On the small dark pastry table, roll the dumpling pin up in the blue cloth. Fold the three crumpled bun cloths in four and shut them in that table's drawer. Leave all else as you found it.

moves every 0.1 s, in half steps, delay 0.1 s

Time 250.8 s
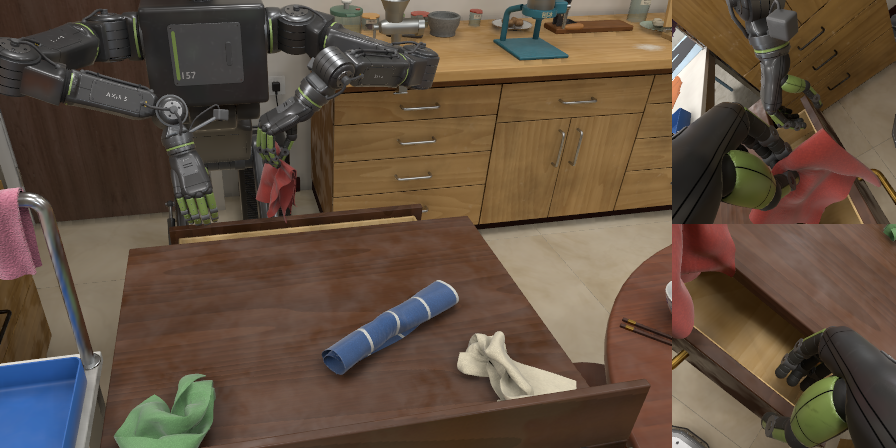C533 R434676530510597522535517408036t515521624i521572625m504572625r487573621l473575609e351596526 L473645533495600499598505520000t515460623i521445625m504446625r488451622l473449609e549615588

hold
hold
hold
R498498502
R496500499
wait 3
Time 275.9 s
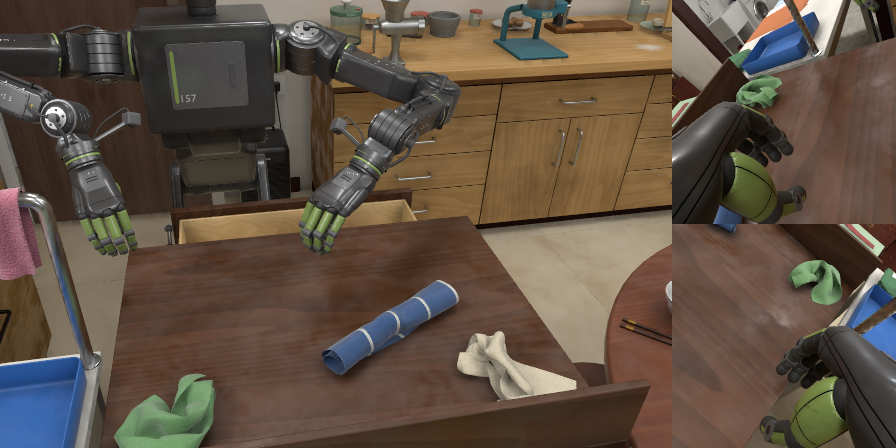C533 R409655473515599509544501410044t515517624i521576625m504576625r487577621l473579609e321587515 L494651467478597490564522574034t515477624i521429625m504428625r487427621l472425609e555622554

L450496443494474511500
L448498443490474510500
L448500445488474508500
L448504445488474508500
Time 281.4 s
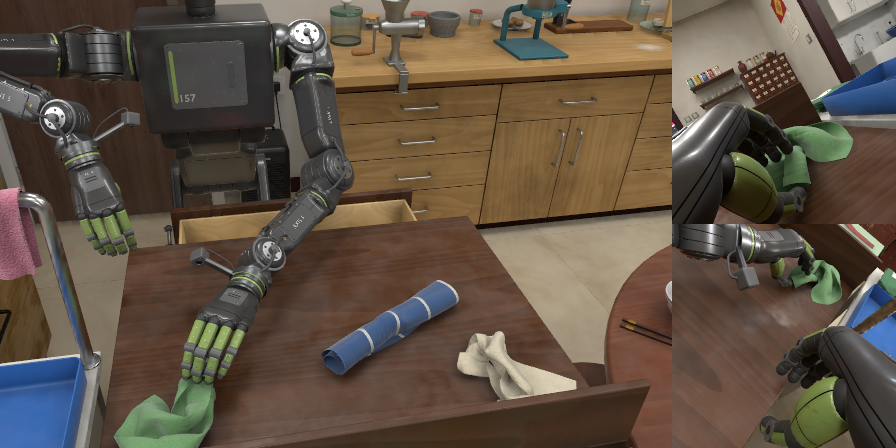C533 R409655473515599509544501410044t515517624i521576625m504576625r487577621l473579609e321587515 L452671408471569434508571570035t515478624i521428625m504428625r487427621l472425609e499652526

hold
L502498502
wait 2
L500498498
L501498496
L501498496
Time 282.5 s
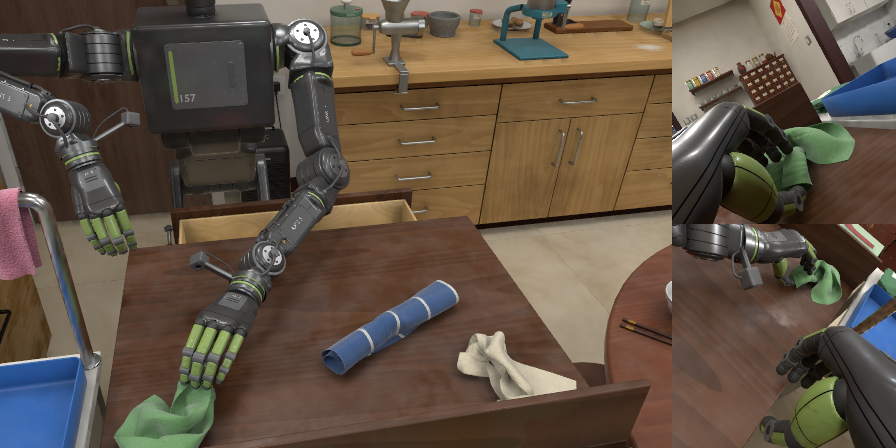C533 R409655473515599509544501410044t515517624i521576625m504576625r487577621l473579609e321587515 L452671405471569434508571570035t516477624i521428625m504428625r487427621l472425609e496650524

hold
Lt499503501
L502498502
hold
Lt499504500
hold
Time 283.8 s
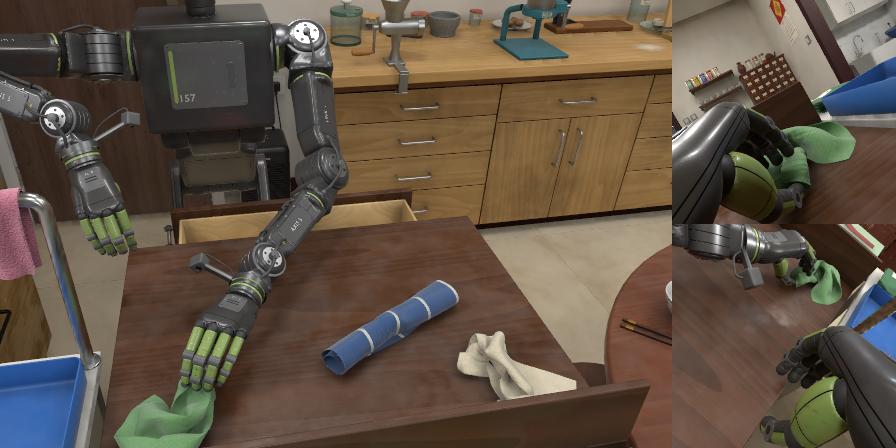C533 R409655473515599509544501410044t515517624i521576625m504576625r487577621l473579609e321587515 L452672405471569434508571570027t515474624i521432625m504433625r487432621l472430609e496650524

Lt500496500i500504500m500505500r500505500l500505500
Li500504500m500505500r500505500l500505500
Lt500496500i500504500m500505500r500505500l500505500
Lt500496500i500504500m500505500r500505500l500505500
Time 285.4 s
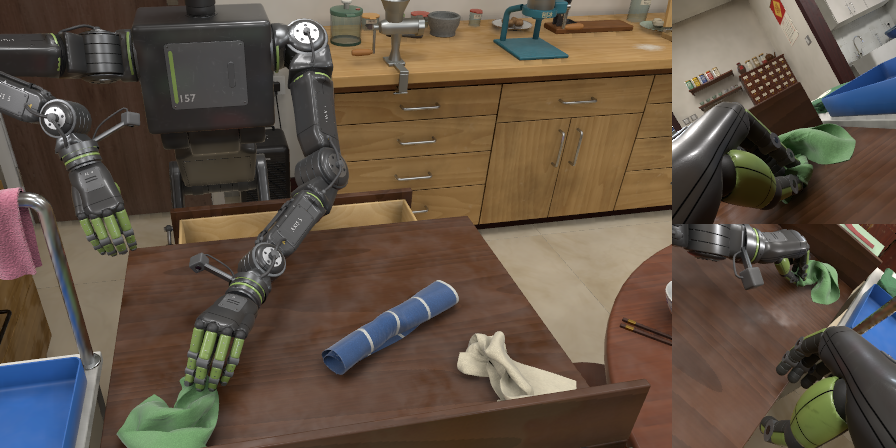C533 R409655473515599509544501410044t515517624i521576625m504576625r487577621l473579609e321587515 L452672405471569433508571570001t515466626i521450626m504450627r487453622l473451609e496650524

hold
hold
Li499506498
Lm500507497
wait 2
Lt501482494
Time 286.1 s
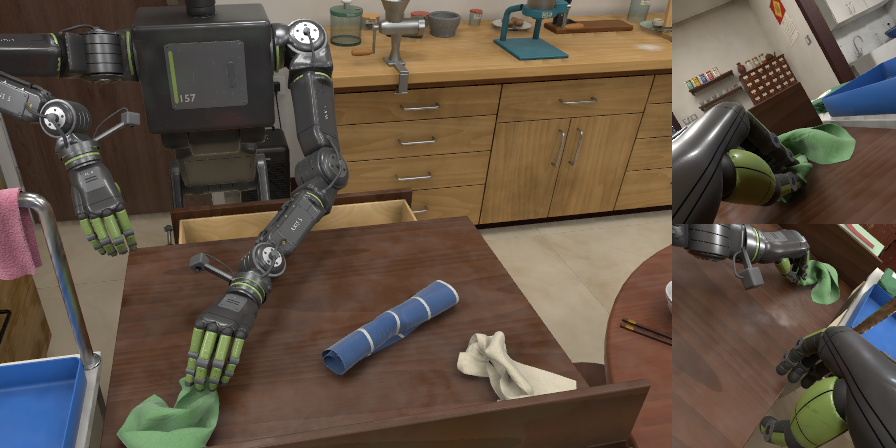C533 R409655473515599509544501410044t515517624i521576625m504576625r487577621l473579609e321587515 L452672405471569433508571570000t515464626i521449626m503450627r487453622l473451609e496650524

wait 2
L502492502502500500500
L502486502
L504476503504498501500
L503472505506498499500
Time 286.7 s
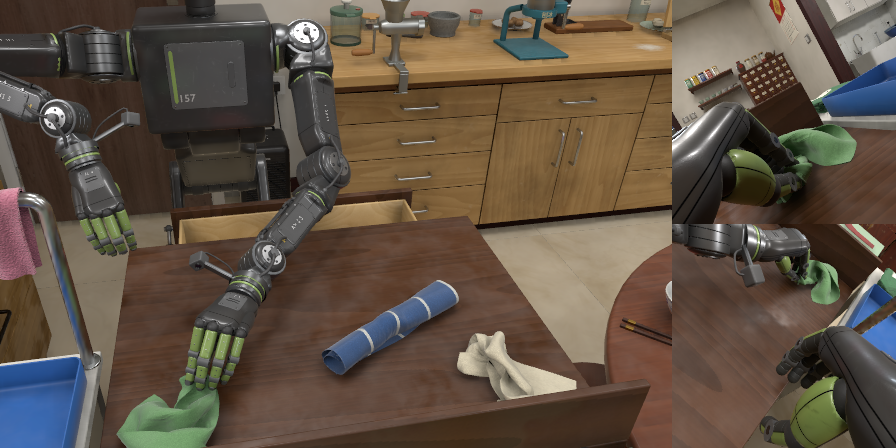C533 R409655473515599509544501410044t515517624i521576625m504576625r487577621l473579609e321587515 L452671405471569434508570571000t515464626i521449626m503450627r487453622l473451609e497649523

L505468505506498499500
L507466505506498501500
L507466505508498502500
L507466505508500500500
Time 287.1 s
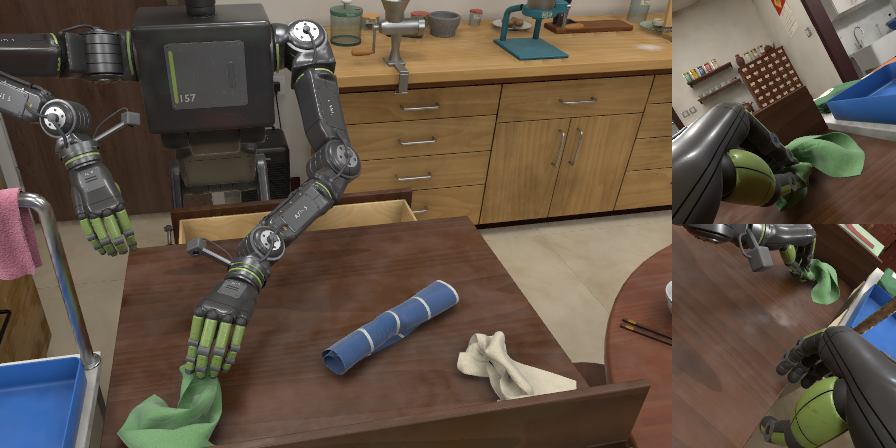C533 R409655473515599509544501410044t515517624i521576625m504576625r487577621l473579609e321587515 L452665406472572437507567574000t515464626i521449626m503450627r487453622l473451609e503644522

L509468506508500500500
L509468508508498500500
L509468508506498499500
L509468508506498501500
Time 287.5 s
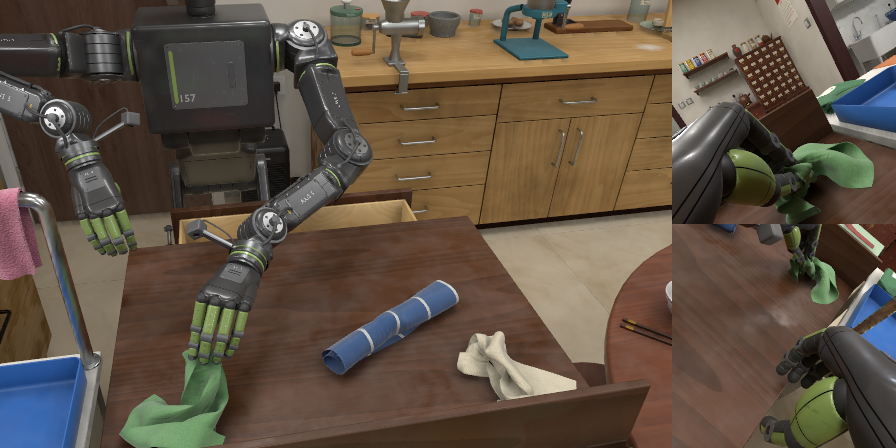C533 R409655473515599509544501410044t515517624i521576625m504576625r487577621l473579609e321587515 L454658407473576441506562578000t515464626i521449626m503450627r487453622l473451609e508638520

L511468508508498502500
L511470508508498502500
L510470510506498501500
L512472511506498501500
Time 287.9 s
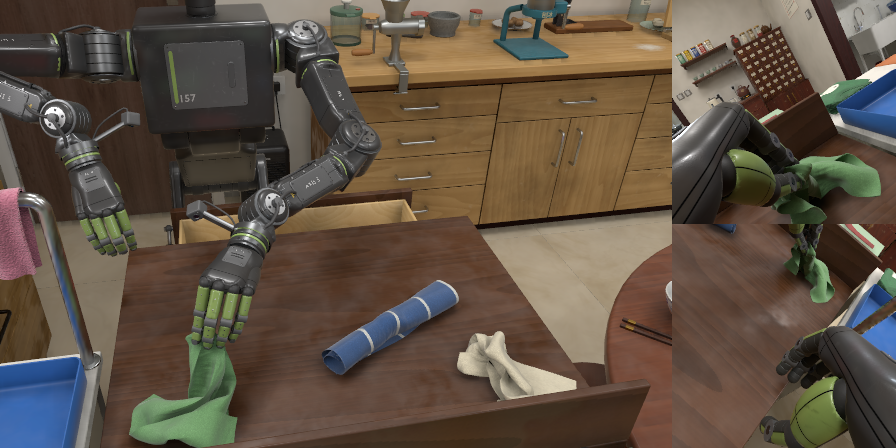C533 R409655473515599509544501410044t515517624i521576625m504576625r487577621l473579609e321587515 L455652408473579445505558581000t515464626i521449626m503450627r487453622l473451609e512632519

L512468511508498502500
L514470511508496500500
L514470513506496499500
L514472513506498501500
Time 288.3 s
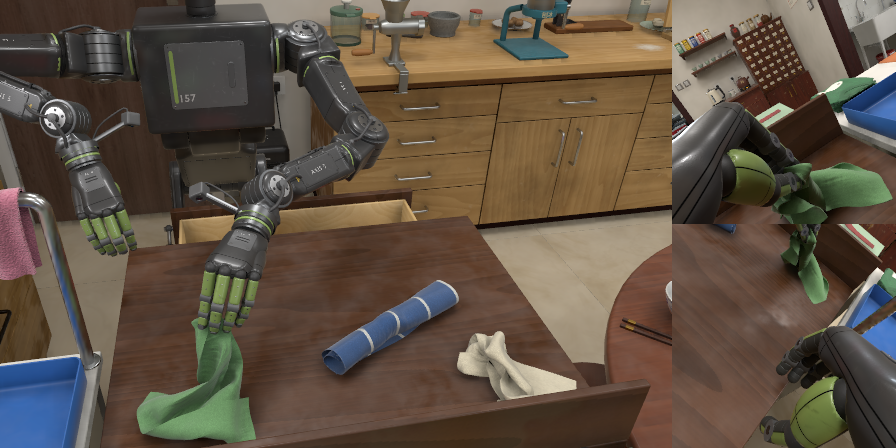C533 R409655473515599509544501410044t515517624i521576625m504576625r487577621l473579609e320587515 L458647410474582449503554584000t515464626i521449626m503450627r487453622l473451609e515628518

L516472513508498502500
L516472513508498502500e515474499
L516472513506498501500e516474501
L517472516506498501500
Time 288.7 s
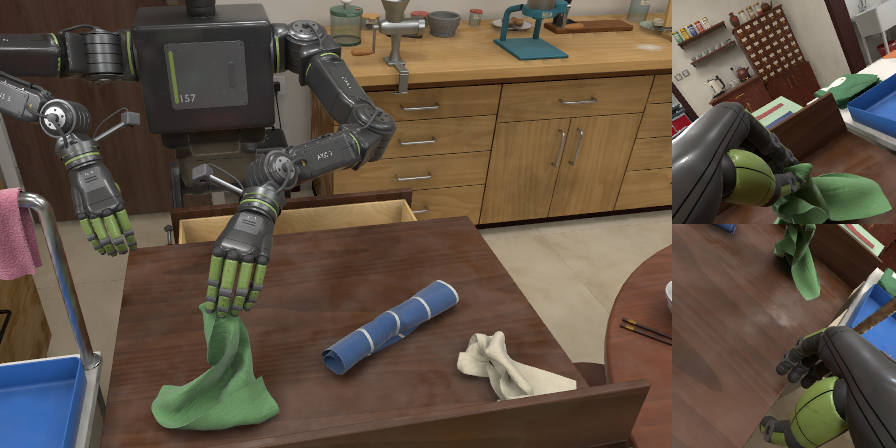C533 R409655473515599509544501410044t515517624i521576625m504576625r487577621l473579609e320587515 L461641413474584453501549587000t515464626i521449626m503450627r487453622l473451609e519624518

L517474516508496502500
L519474516508496502500
L519474516508498502500
L519474518506498501500
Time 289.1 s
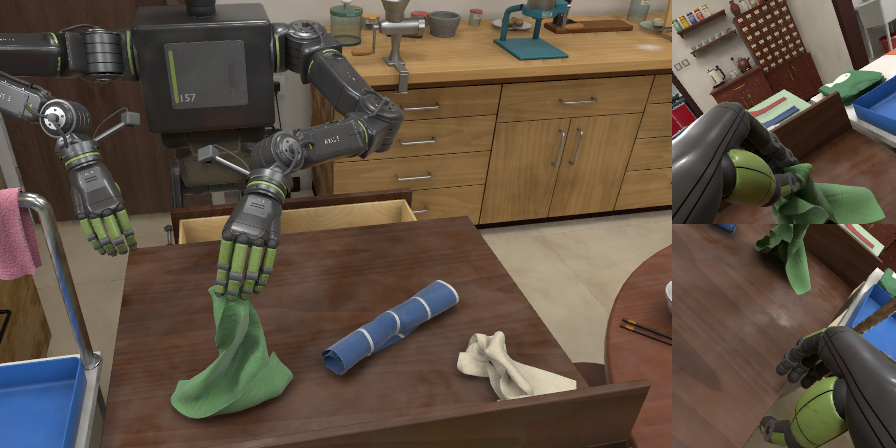C533 R409655473515599509544501410044t515517624i521576625m504576625r487577621l473579609e320587515 L464636416474586456499545589000t515464626i521449626m503450627r487453622l473451609e522619519

L521476518506498499500
L523476519508498500500
L521474518508498502500
L521476518508496502500
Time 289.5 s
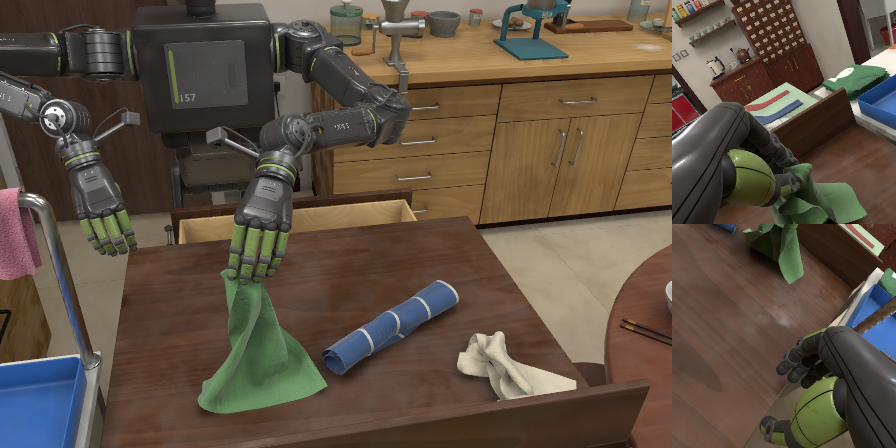C533 R409655473515599509544501410044t515517624i521576625m504576625r487577621l473579609e320587515 L468631419475588461497540592000t515464626i521449626m503450627r487453622l473451609e526616521

L520480520506498501500
L519480518506498501500
L516486513
L510488510504498501500
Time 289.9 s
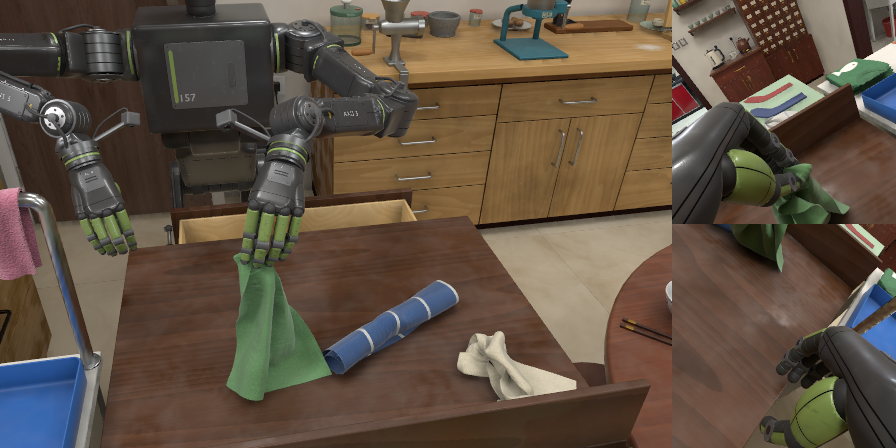C533 R409655473515599509544501410044t515517624i521576625m504576625r487577621l473579609e320587515 L472627423474590465495535593000t515464626i521449626m503450627r487453622l473451609e529613522

hold
L503496505500500500500
hold
L502498502
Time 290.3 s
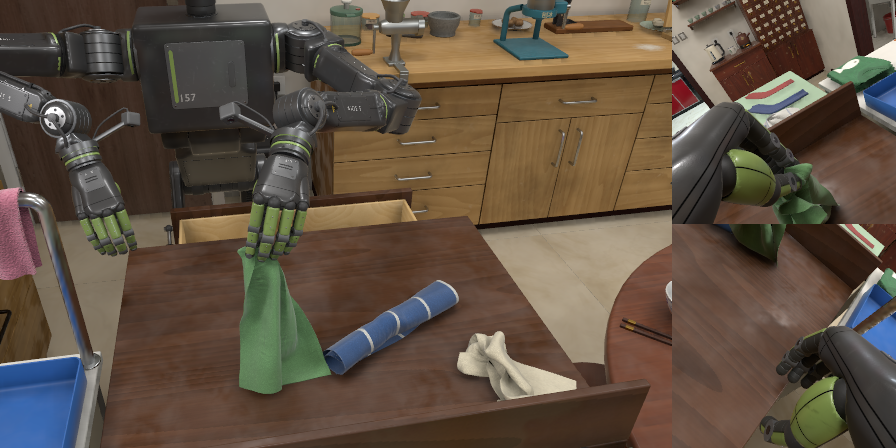C533 R409655473515599509544501410044t515517624i521576625m504576625r487577621l473579609e320587515 L474626424474590466494534594000t515464626i521449626m503450627r487453622l473451609e530613523

hold
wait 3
R505498497500500498500t500505500i500496500m500496500r500495500l500495500 L501494504
R508498491501500494500 L500490508
R511498486502500490500i500496500m500496500 L502486513502500500500
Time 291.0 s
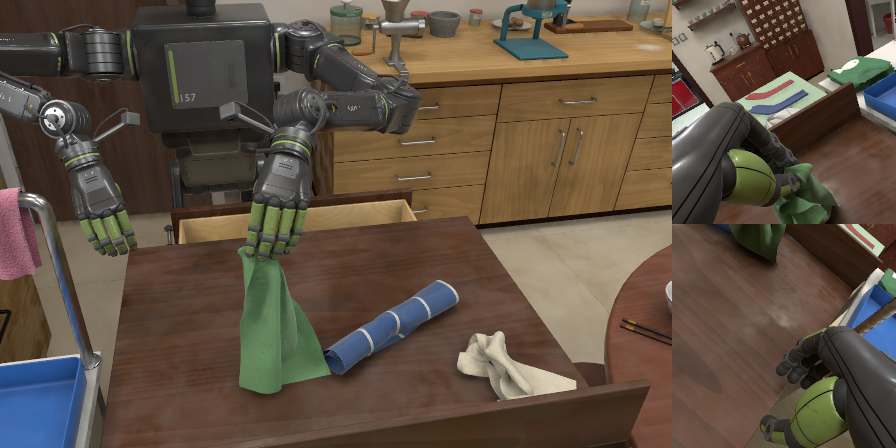C533 R409655472516598509544501410040t515519624i521574625m504574625r487574621l473576609e321587515 L474626425474590466495534594000t515464626i521449626m503450627r487453622l473451609e530613523

R514498480505502487500t500503500i500499500m500499500 L501484515
R517498475505502485500t500501500i500499500m500499500 L501480516
R520498473504502482500t500503500i500499500 L500478518502500500500
R520498473504502482500t500499500i500501500m500501500 L500478518
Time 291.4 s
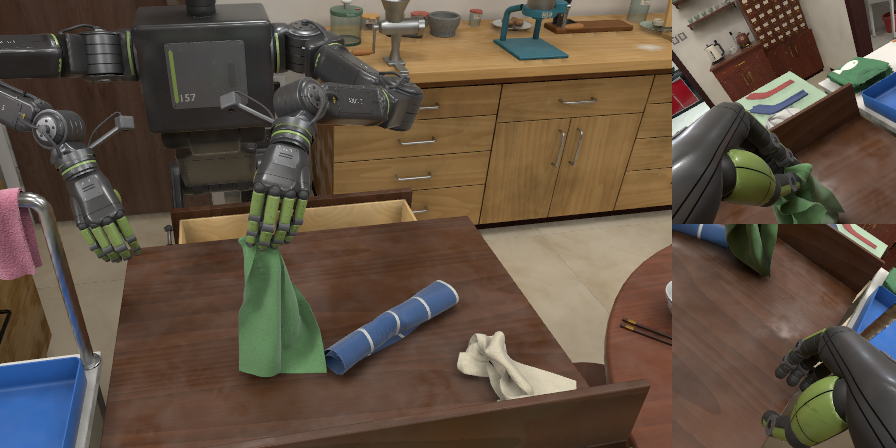C533 R413655467526596512543499410034t515523624i521572625m504572625r487572621l473574609e321589514 L474623427474591467494533594000t515464626i521449626m503450627r487453622l473451609e531611523

R520498473505502483500t500504499i500499500m500499500 L500478520502500500500
R520498473505502483500t500499500m500500501 L502480519504500501500
R520500473504500482500i500499500 L502478519
R518500473504500482500 L500478518
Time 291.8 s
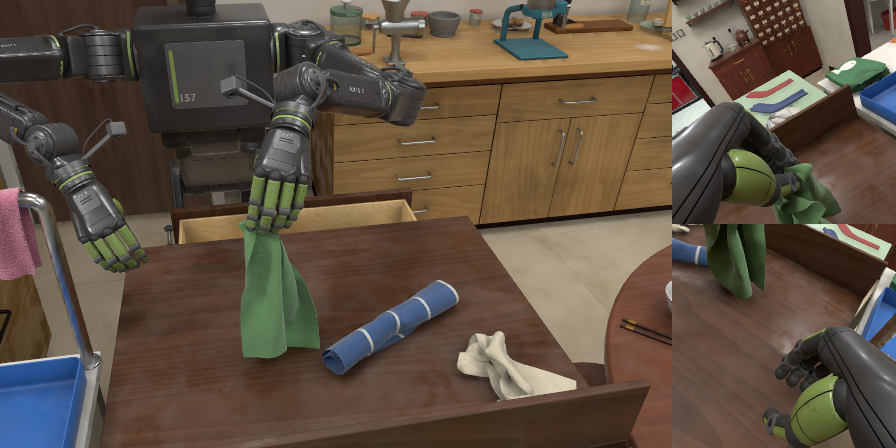C533 R417655461538591515542497409032t515524624i521571625m504572625r487572621l473574609e323591511 L474619431474591469494531595000t515464626i521449626m503450627r487453622l473451609e532609524

R518498471505502483500 L500478518502500498500e505482503
R520498471505502483500 L500478518
R520498473504502480500 L500478518502500500500
R520500473504502480500 L502480519504500501500
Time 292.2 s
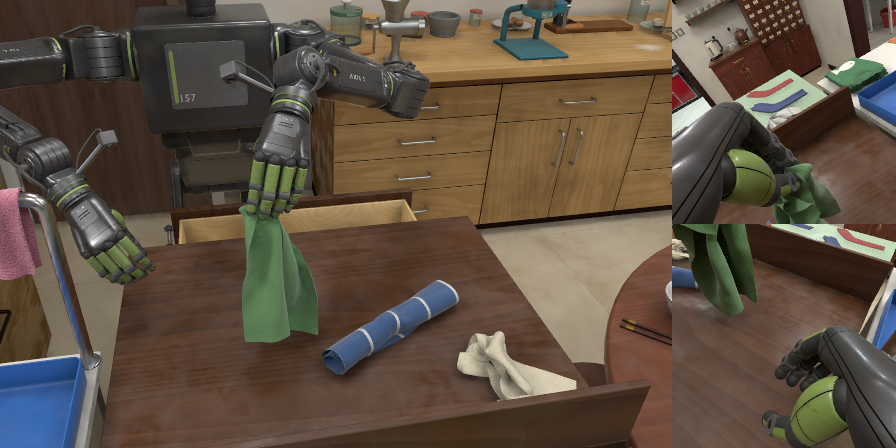C533 R421655455550585518541495409034t515523624i521571625m504572626r487572621l473574609e326594508 L474614435475592470495530595000t515464626i521449626m503450627r487453622l473451609e534606525

R520500473505502483500 L502480521
R520500473505502483500 L500478520502500500500
R520500473505502483500 L500478518502500500500
R520500473505502483500 L500478518
